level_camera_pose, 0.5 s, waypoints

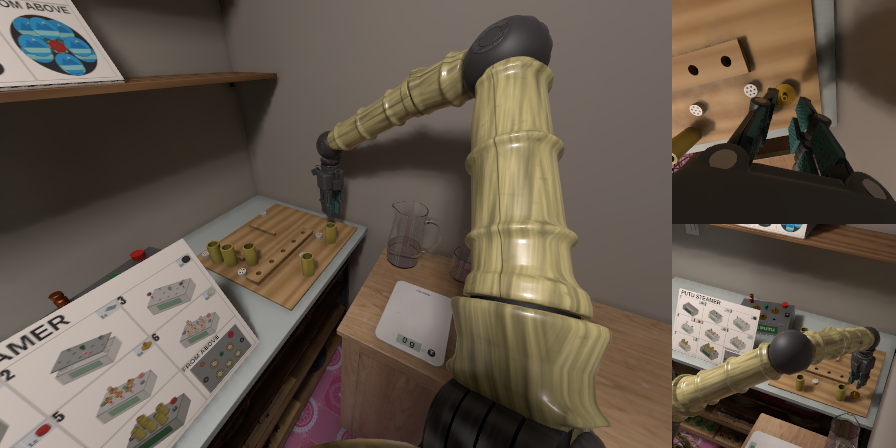R -19 460 782, 0 100 0, 85 0 53, 26. Base. Camera 573, 0 56 83, 100 0 0
R495615445500600500585500553026 B500500500

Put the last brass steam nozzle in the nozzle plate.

R495632445500600500585500553026
